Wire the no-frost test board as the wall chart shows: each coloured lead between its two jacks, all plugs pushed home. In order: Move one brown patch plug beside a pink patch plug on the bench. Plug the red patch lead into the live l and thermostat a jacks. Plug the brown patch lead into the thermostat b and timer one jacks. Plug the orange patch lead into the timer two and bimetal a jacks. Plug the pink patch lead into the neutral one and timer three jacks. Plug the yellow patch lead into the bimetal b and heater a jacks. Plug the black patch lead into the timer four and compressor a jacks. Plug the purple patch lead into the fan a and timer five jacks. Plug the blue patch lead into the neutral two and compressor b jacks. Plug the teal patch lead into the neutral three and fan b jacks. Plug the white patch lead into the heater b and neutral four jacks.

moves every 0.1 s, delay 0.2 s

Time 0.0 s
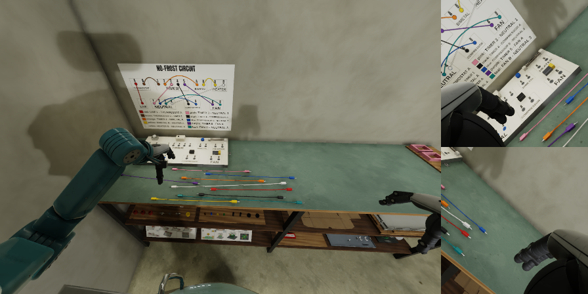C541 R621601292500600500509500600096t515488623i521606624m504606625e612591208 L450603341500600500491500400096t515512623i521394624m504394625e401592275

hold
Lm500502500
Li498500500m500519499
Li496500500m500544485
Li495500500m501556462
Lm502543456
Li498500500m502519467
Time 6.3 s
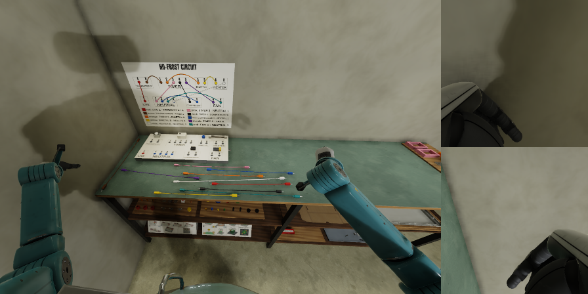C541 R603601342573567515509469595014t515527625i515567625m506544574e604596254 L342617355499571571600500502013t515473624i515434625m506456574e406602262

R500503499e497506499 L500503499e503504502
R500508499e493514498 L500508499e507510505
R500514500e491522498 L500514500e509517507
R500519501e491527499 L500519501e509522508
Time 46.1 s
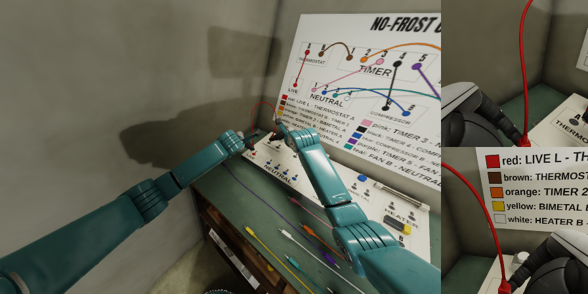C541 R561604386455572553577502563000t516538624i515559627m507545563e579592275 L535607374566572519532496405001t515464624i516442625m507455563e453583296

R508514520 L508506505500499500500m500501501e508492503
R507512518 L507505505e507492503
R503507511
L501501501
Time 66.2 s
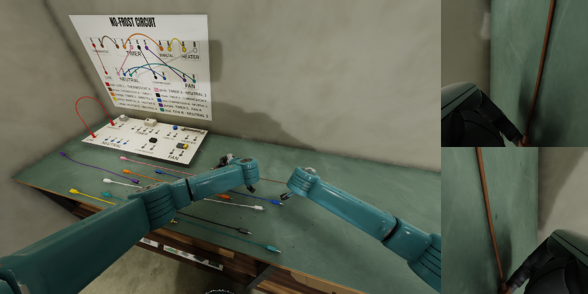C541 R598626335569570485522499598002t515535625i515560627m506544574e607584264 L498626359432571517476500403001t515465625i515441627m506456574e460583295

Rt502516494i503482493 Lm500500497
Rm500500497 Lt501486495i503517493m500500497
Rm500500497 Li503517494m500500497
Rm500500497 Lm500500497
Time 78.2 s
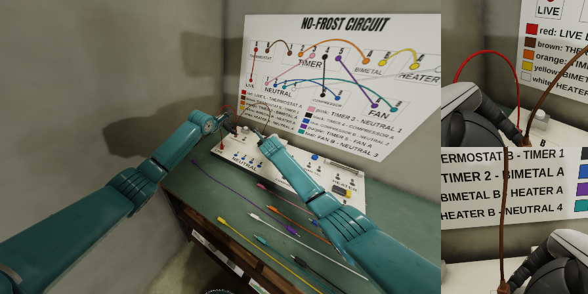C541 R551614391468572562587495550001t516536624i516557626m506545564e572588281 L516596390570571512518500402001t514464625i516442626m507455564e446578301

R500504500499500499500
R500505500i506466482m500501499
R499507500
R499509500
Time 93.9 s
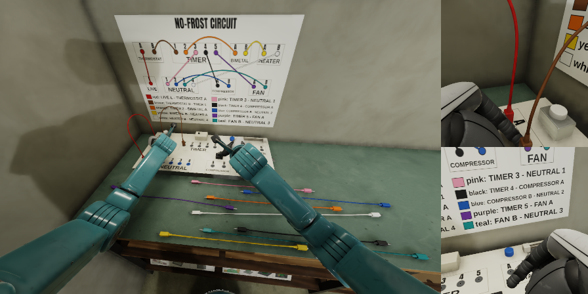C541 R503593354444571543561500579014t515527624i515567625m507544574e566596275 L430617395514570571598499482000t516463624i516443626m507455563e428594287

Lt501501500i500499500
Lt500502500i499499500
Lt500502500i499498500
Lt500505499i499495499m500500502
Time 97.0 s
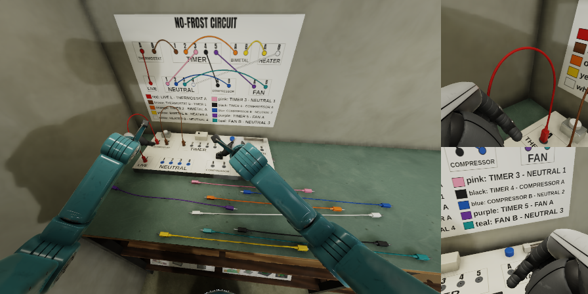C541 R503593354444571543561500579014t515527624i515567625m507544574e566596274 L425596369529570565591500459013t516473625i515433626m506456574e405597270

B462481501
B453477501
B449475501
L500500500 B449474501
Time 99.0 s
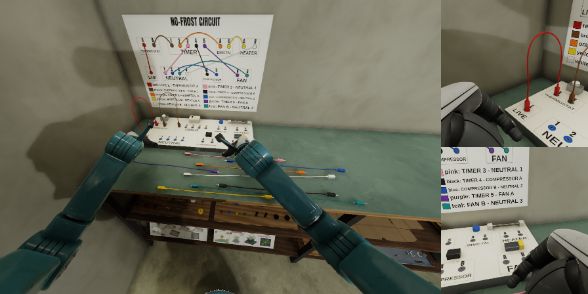C541 R510594354450577540559497580014t515527624i515567625m507544574e570594276 L429596369527575560589505454013t515473625i515433626m506456574e406596272

R538500501494496485500e526484506 L525500499492510514500
R537501502494496485500 L525501500492510514500
R535502502494496485500 L524502500492509514500
R534503502494496485500 L523502500491509514500
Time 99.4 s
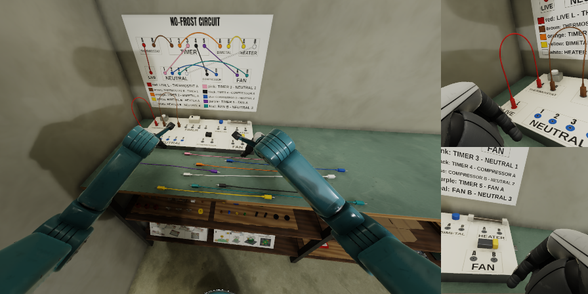C541 R526594354465589530553492585014t515527624i515567625m507544574e581589278 L439597368518586547579516441013t515473625i515433626m506456574e410593279

R534504501494496486500 L523503500491510514500
R533504501494495486500 L522503500492510514500
R532504501494495485500 L522503499492510514500e512490515
R530505501494496485500 L521504499492509514500e512490515
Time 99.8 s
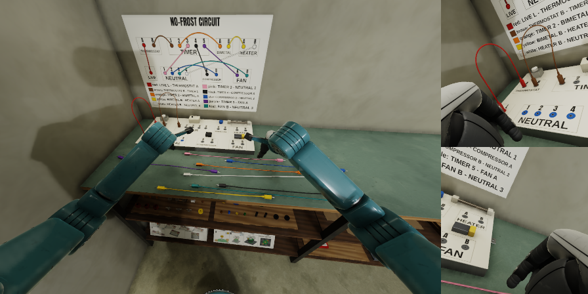C541 R541596354483596521546489588014t515527624i515567625m507544574e588584279 L449598368505594535566523429013t515473625i515433626m506456574e415590286

R530505502494496486500 L521504500492509514500
R529506501494496486500 L520505500492510514500
R528506501494496485500 L520505500492510514500
R526507501494496485500e510489500 L519507499492509514500
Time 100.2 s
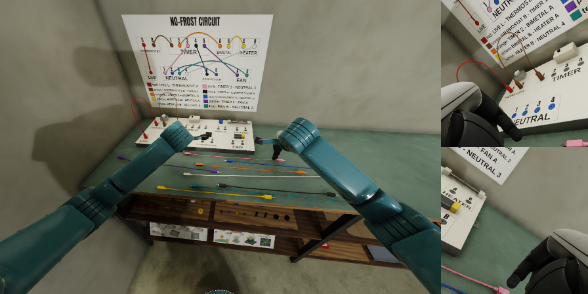C541 R555598354502599512537489592014t515527624i515567625m507544574e594580279 L457600367489596524551526418013t515473625i515433626m506456574e421586292

R525507502495496485500e510489500 L518507499492509514500
R523508501495496486500 L517507500492510514500
R522509501494495486500 L516507500491510514500
R520510501494495486500 L516507500491510514500
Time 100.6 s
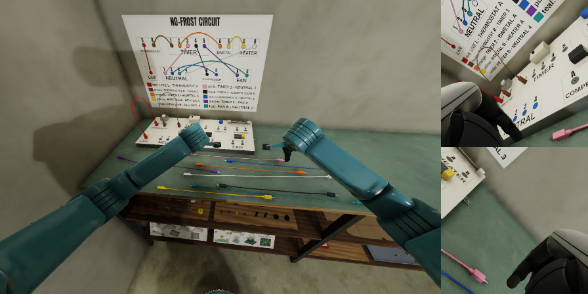C541 R567600355523597504530489595014t515527624i515567625m507544574e599576279 L464603367472595516534525409013t515473625i515433626m506456574e428583296

R520510501494496485500 L516508499492509514500
R518511500494496485500 L514510499492509514500
R516511500494496485500 L512510499492509514500
R513512501494496486500 L511510499492510514500
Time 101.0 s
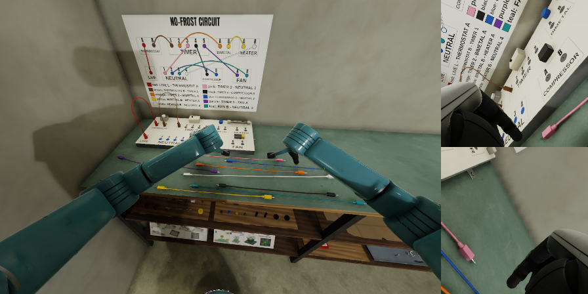C541 R577604355542591498521492597014t515527624i515567625m507544574e600574279 L470606366454588509516518403013t515473625i515433626m506456574e435580299

R511512501494496486500 L510510500492510514500
R510513500495495486500 L509511500492510514500
R509512500495495486500 L508510499492509513500
R506508500497497491500 L505506499495505508500
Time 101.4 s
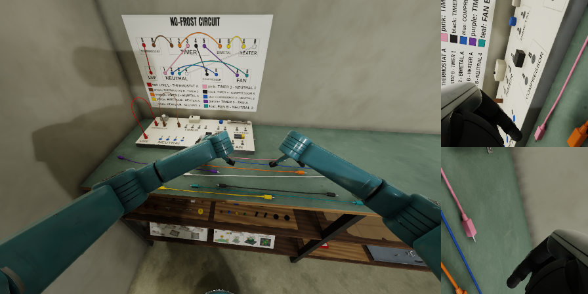C541 R583609355560580494514497599014t515527624i515567625m507544574e600573280 L474609366438578507499508400013t515473625i515433626m506456574e441578301

hold
hold
hold
R502513500t500502500i500498500 L502513501t500497499i500503499
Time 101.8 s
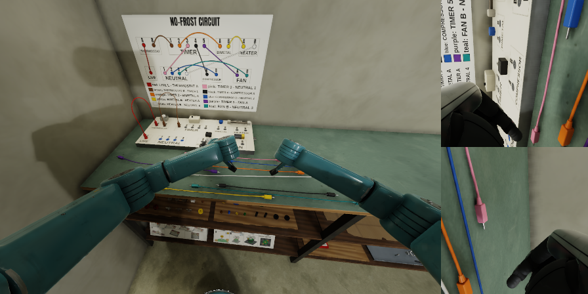C541 R586612355571571493510500600014t515527624i515567625m507544574e599574280 L476612366429570507491500400013t515473625i515433626m506456574e445577301

R504525500t500506499i500494499m500500499 L503525501t500493498i501507498m500500498
R504529500t500501500i500499500m499500500 L503529501t500498500i500502500m500500501
R503525501500500500500t500505499i500494499m500500499 L502525501t500495499i500505499m500500499
R501521500t500499500i500501500m500500501e497504499 L501521501t501491498i501508498m500500497
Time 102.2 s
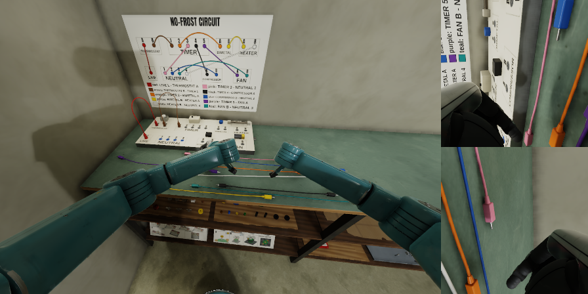C541 R587617355571571493510500600011t515529624i516565625m507544574e598576279 L477617366429570506491500400010t516471624i516436625m506456574e447579300

R501517500t500502499i500497499m500499500 L501517500t500501501i500499501m500500501
R501510500t500498501i500503501m500500501 L501510500
R500504500 Lt500506502i499494502m500500502
Lt500504501m500500501
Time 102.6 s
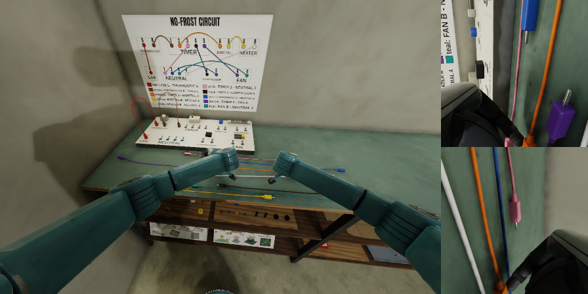C541 R588625355571570493510500600007t515531624i516562625m506544574e597578278 L477626366429570506491500400001t515465623i516441624m506456572e449581298

Rt501500501i500498500 Lt500498500i500501500
Rt501504501i500494500 Lt500494500i500505500
hold
Rt501506500i500494500 Lt501494500i501506500
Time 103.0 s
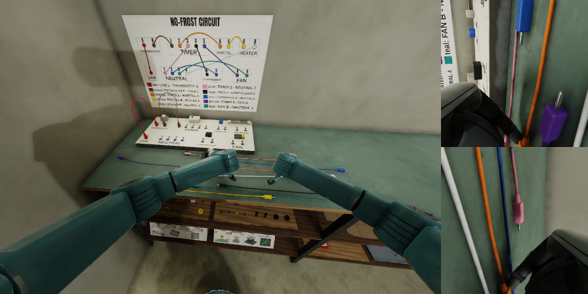C541 R588626355571570493510500600008t514531624i516564626m506544574e597578278 L477626366429570507491500400008t515470625i515437625m507457574e450582298

Rt502507500i501494500 Lt501495500i501507500
Rt502508499i501493499 Lt501499500i501504499
Rt502508498 Lt501494498i502509497m500500499
Rt503515496i502486496m500500497 Lt501488495i502514494m500500497
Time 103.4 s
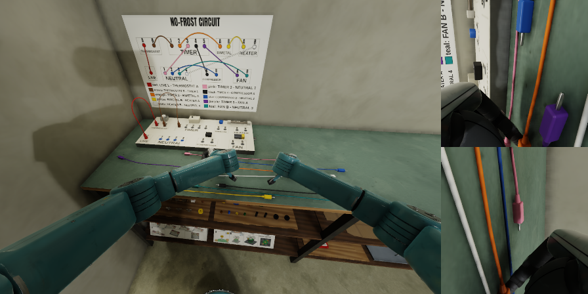C541 R588626355571571493510500600002t513534626i516558627m506544574e597578278 L478626366429571507491501400001t515464625i515440627m507457574e449582298

Rt503520493i503482493 Lt502485494i503516494
Ri503481493m500500497 Lm500500497
Rm500500497 Li503516494m500500497
Rm500500497 Lm500500497
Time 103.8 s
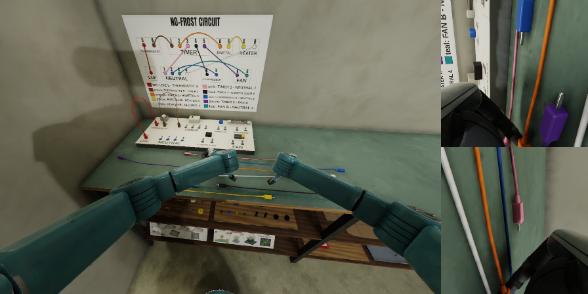C541 R588626355571570494510500600000t513536625i516557626m507544572e597578278 L477626366429570507491501400000t515463624i516441626m507457572e449582298

Rm500500497 Lm500500497
hold
Rm500500497 Lm500500497
hold
R499495499500500505500 L498495498499500496500e489498503
R496482497500500512500m500500497 L496483497498500488500m500500497
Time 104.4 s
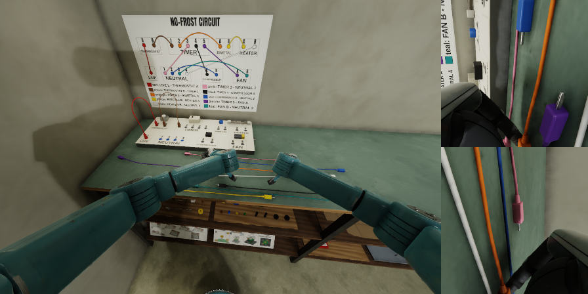C541 R588626355571570494510499600000t513536625i516557626m507544567e597578278 L477626367429570507491501400000t515463624i516441626m507456567e449582298

R491471496502501517500t503517495i503484494 L492471496498499482500t501488496i502514495
R487468494502501519500t503515496i502485495 L489468494498498480500t501486496i502515495
R483472492502501520500t503517495i503484494m500501498 L486471493498497480500t502486495m500499498
R479474490502502520500t503519494i503482494 L484474492498497481500
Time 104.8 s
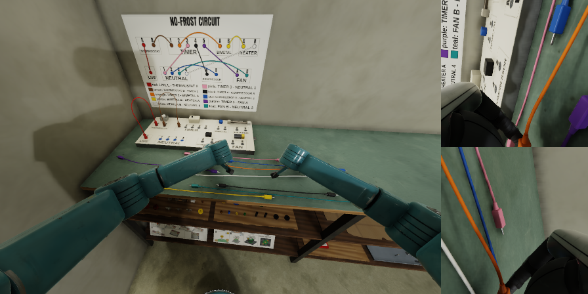C541 R585619354557582495510500599000t513536625i516557626m507544564e601576277 L476619365443582505492500400000t515463624i516442626m507456564e441581299

R475477488502503519500i503481493 L481477490499496481500
R472479487502503519500t504519493 L479479488499495481500
R469482486502503519500e502501497 L478482486499495481500
R467483485502503519500t504517495i503483494 L478483486500495481500
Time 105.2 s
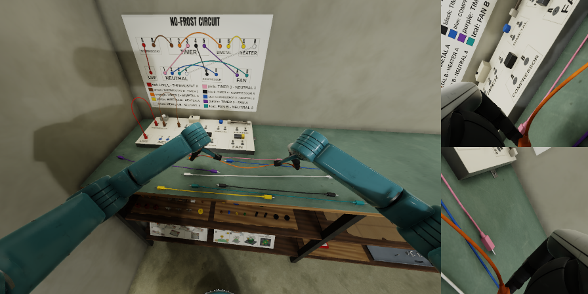C541 R574609350532595496513500599000t513536625i516557627m507545562e605575274 L470609361468595502496501400000t515463624i516442626m507455562e427582297

R464485485503503519500t504515495i503485494 L478485486500494482500e469505483
R462488485503504519500t503511497i502489496 L479488485500493482500e471505482
R461490485503504518500i502490497m500500501 L480490485500493482500
R461491485503504518500t502511497 L481491485501492482500
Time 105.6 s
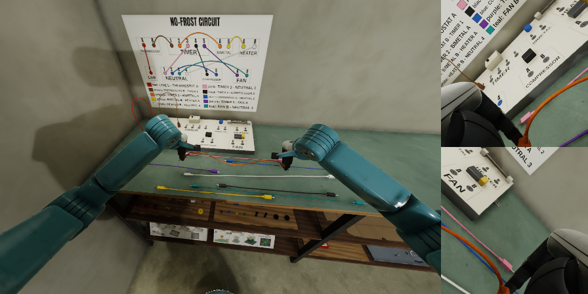C541 R561603344508600499517500599000t513536625i516557627m507545562e605577273 L463603356492600501503501400000t515463624i516442626m507455562e414584291

R461492485504504518500 L483492485502492482500
R462494486504505517500m500499501 L486494485502491482500t502488496i502514495
R462496487504505517500 L488496486503491483500t501492498i501509497
R463497488504505517500 L491497487503491483500t501494498i501508497m500500501
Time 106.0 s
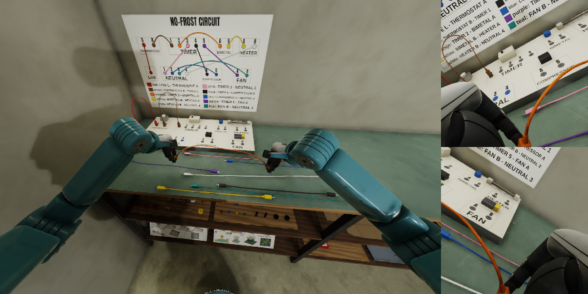C541 R542598337479598505523500597001t513536625i517558627m507545563e600583272 L455598349521598504516501401000t515463624i516442626m507455562e404588281

R465497489505506516500 L494498487504490484500
R466498490505506516500e484517492 L498499488504490484500
R468500492506506516500 L502500489505489484500t501492498i501507498m500500501
R470501494506506515500 L505500490506489485500
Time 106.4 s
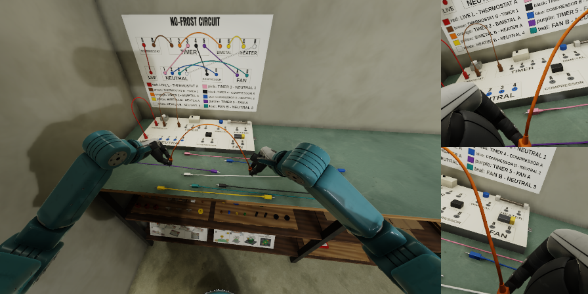C541 R526596333458590514531500595000t513536625i517558627m507544564e593591269 L453597343543590513529500404001t515464624i516442626m507455563e398593269

R473501495506506515500 L509501491506489485500
R475501497506506515500 L512501492507489485500
R481502498505505512500 L511501494505491489500
R490501499503503506500 L506501497503495495500
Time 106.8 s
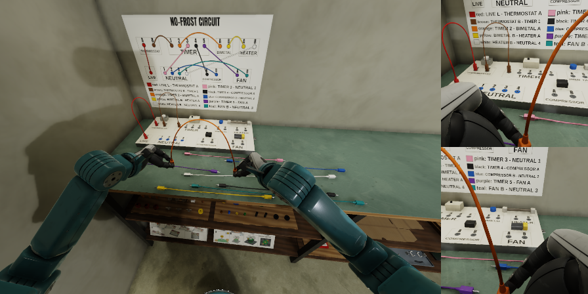C541 R513596331441577525539500592000t513536625i517558627m507544564e586598265 L456596340558576528544500410000t515464624i516441626m507455564e401600257

hold
hold
hold
hold
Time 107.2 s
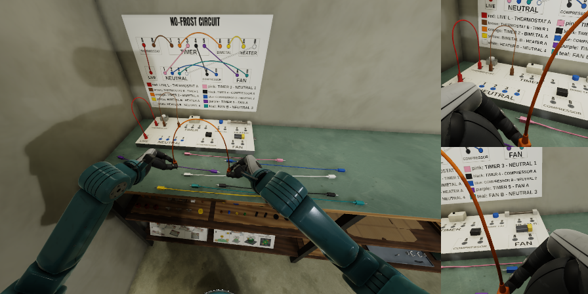C541 R509596331436571530543500590000t513536625i517558627m507544564e582602261 L458596339561571535550500413000t515464624i516441626m507455564e405604252

hold
B503501501
B513503504
B528506508
B541509513
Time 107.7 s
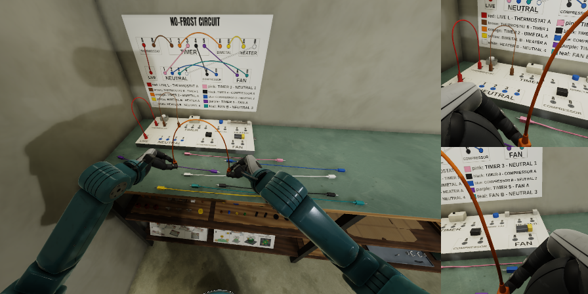C541 R509596331436571530543500590000t513536625i517558627m507544564e582602261 L458596339561571535549500413000t515464624i516441626m507455564e405604252

B551511516
B555512517
B555512517
B549511515
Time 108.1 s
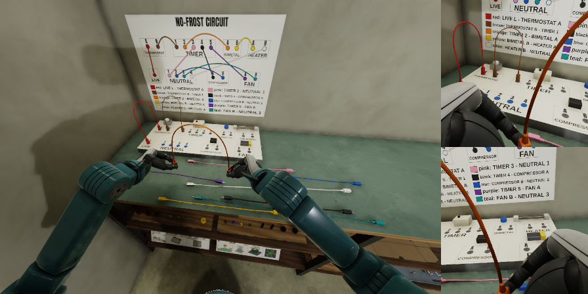C541 R509596331436571530543500590000t513536625i517558627m507544564e582602261 L458596339561571535550500413000t515464624i516441626m507455564e405604252

B539508512
B526505508
B511502504
hold
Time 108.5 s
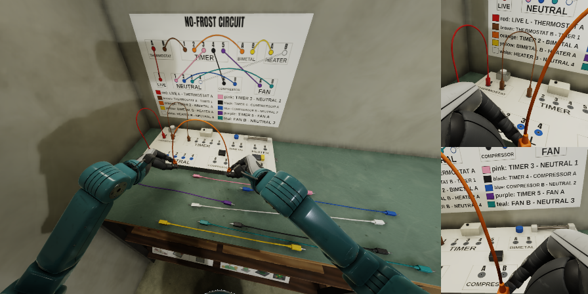C541 R509596331436571530543500590000t513536625i517558627m507544564e583602260 L458597339561571535549500413000t515464624i516441626m507455564e405604251

hold
R500500499
hold
hold
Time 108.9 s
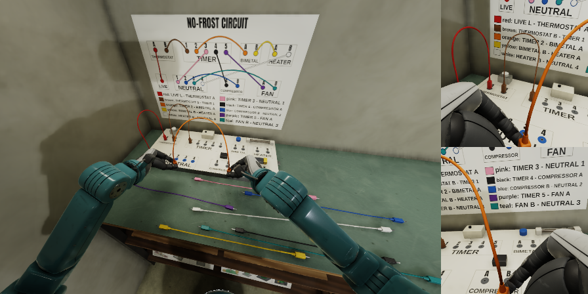C541 R509596331436571530543500590000t513536625i517558627m507544564e582602261 L458596339561571535549500413000t515464624i516441626m507455564e405604252

hold
hold
hold
hold
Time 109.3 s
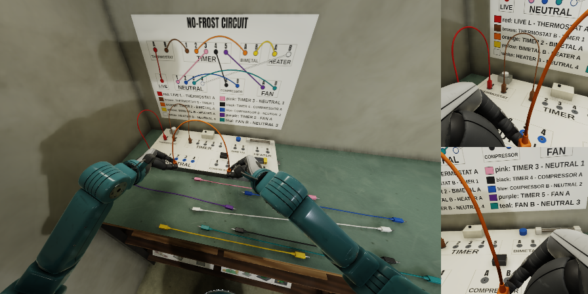C541 R509596331436571530543500590000t513536625i517558627m507544564e582602261 L458596339561571535549500413000t515464624i516441626m507455564e405604252

hold
hold
hold
hold
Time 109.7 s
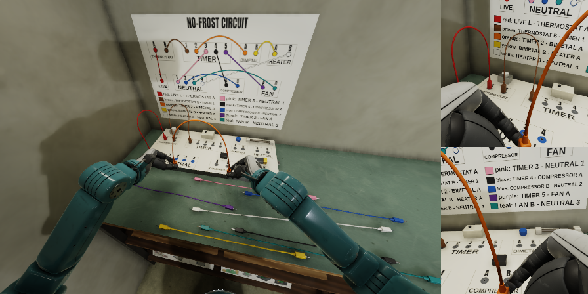C541 R509596331436571530543500590000t513536625i517558627m507544564e582602261 L458596339561571535549500413000t515464624i516441626m507455564e405604252

hold
hold
R503499514 L503500514500493501500
R507499529499500500500 L507500527501485501500
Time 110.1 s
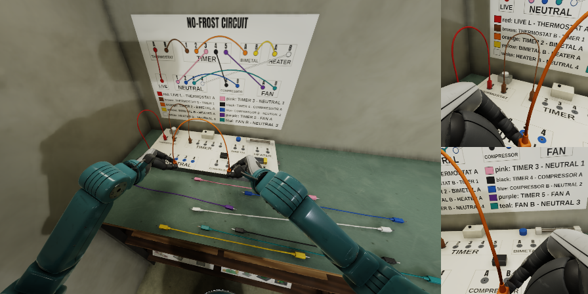C541 R509596331436571530543500590000t513536625i517558627m507544564e582602261 L458596339561571535549500413000t515464624i516441626m507455564e405604252

R509499537t503511497i501489496 L510500535501482501500
R508498537499500501500i501488496 L510500535501481501500t500492498i501510497
R507498535t504513496i502486495e500488517 L509499534501481501500t501490497i502511496
R507499536t503515495i502485495m500501499e500487516 L509499533501481500500t501489497i502513496m500500499
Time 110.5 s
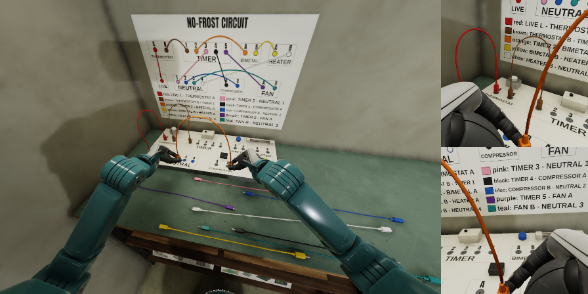C541 R511596340436571530543501590000t513536625i516557627m507544564e582599265 L460597348554571545563501422000t515464624i516441626m507455564e415606259

R508500536t503516495i502484495e498488516 L509499534500482500500t501487495i502514495e531491529
R507500536t503518494i503482493e495489515 L510500534500482500500t501485495i502515495e521485534
R507503535t503519494i503481493e494489514 L509503534500481500500t501487496i502513496e515480536
R506505534e494489513 L509505533500481500500t502486495i503515494e514477534
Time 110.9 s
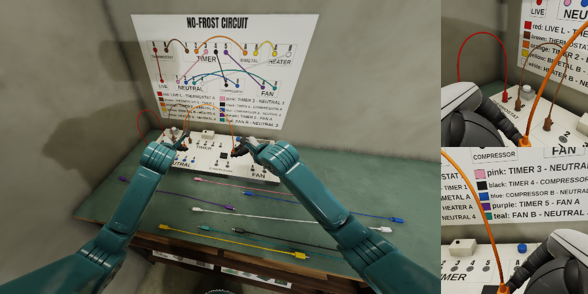C541 R514596355436571529543502590000t514536625i516557627m507545563e581594272 L463596363540571558581502442000t515464624i516442626m507455563e430605272

R506510532 L508509531500482500500t502485495i503516494e519478530
R506514531 L508513530501482500500e527480524
R506518529 L508517529500482500500
R505518527 L508518527500483500500
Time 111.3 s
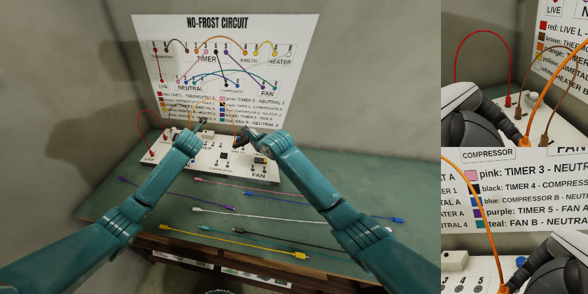C541 R517598370436571529543502590000t514536625i516557627m507545563e579590278 L467598377523571566594502465000t515463624i516442626m507455563e437596286

R504518524 L507518524500488500500
R504517522 L506516521500493500500e520478515
R504514520 L505514519500497500500e511478515
R503512517 L503512517e508480513
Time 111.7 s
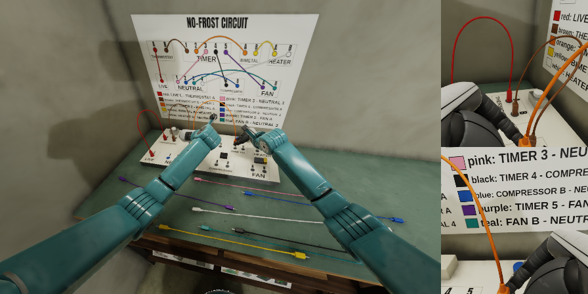C541 R519605381436571529543502590000t514536625i516557627m507545563e575586282 L469606389507571570599502488000t515463624i516442626m507455563e451587293

R502507510 L501508510e505489508
Rt502515495i502486495
R500500500t502511497i502489497 Lt502488496i501513496
L500500500t502492497i501508497
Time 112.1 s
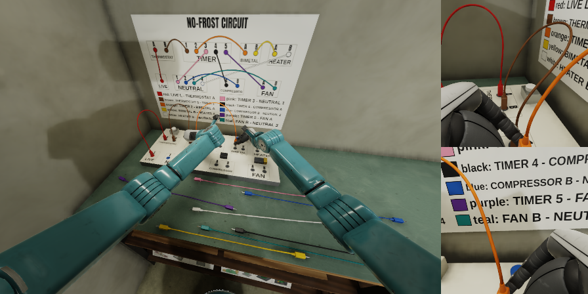C541 R520610388436571529543502590000t514536625i516557627m507545563e571583285 L470610396505571570600503490000t515463624i516442626m507455563e455580298

Rm500500501 Lt502493498i501507498
Ri502488496 Lm500500501
hold
hold
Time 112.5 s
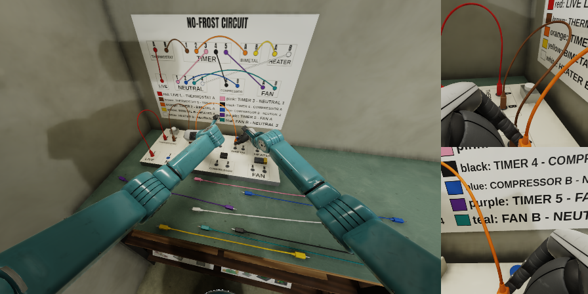C541 R521610388436571529543501590001t514536625i516558627m507545563e571583285 L471610396505571570599502490000t515464624i516442626m507455563e455580298

L500500500500499500500
hold
hold
R500502500 L500503500
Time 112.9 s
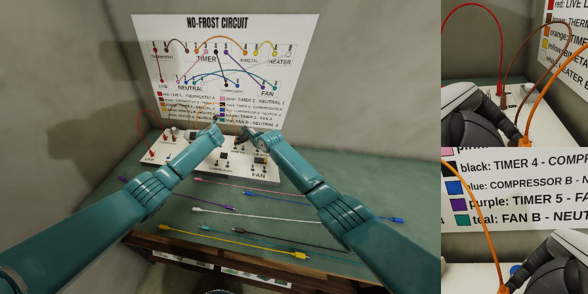C541 R520610388436571529543501590001t514535626i516557627m507545564e571583285 L471611396505571570600502491000t515464624i516441626m507455564e455580298

R500504500 L501505500e498499500
R501506500 L501507499e497499501
R501506500 L500507500e497499501
R500507500 L499507500e497499501
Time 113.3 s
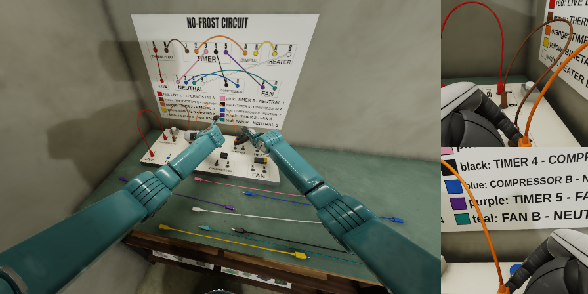C541 R520611388436571529543501590001t514535626i516557627m507545564e571584285 L471612396505571570600502491000t515464624i516441626m507455564e455579298

R499507500 L499506500501500499500e497500501
R499504500501500500500 L500504500
hold
R501502500 Lt500491498i501510497
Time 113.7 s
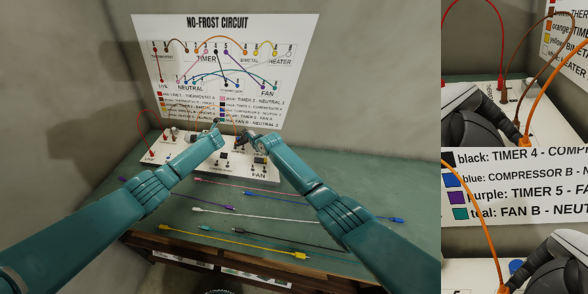C541 R520613388436571530543501590001t514535626i516557627m507545564e570584285 L470614396505571571600502491000t516464624i516441626m507455564e454579299

Lt500490497i501511496
Rt501512496m500499500 Lt501489497i502512496m500500499
Rt501514496i502487496 Lt501487495i502514495
Rt501516495i502484495 Lt502484494i503516494
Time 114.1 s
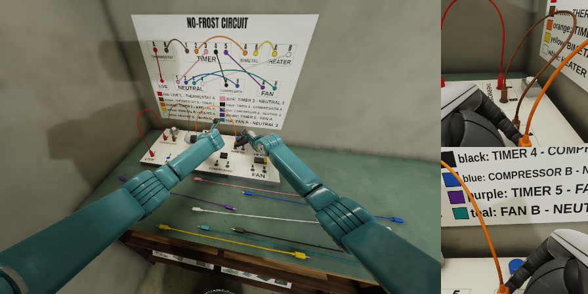C541 R521614388436570530543500590001t514535626i516557627m507545564e570584284 L471614396505570571600502491000t516463625i516441626m507455564e454579299

Rt503524491i504477490 Lt503475489i505525489m500500501
R499502500t504533485i506467483 L500503500t503469485i506531484
R499504500t505536483i507465481 L500504500m499500500
R499505500m500501499 L500505500500501499500i506532483
